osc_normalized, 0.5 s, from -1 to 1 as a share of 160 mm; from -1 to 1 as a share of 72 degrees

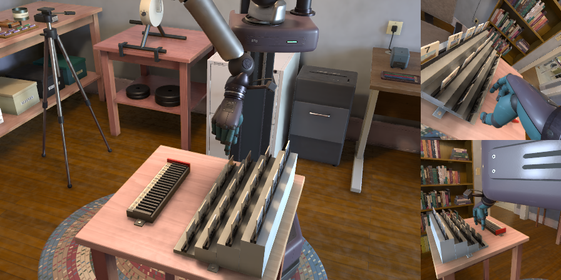R 401 -102 109, 0 0 -100, 94 -33 0, 33, tips 15 14 124, 16 80 125, 6 43 75, -10 40 66, -21 39 59. Base. Camera 1408 -150 720, -86 -1 -51, -2 100 2

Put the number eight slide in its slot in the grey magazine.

[-0.002, 0.000, -0.054, 0.000, 0.000, 0.000, 0.30, 0.000, 0.000, 0.000, 0.000, 0.000, 0.000, 0.000, 0.000, 0.000, 0.000, 0.000, 0.000, 0.000, 0.000, 0.000, 0.000, 0.000, 0.000]
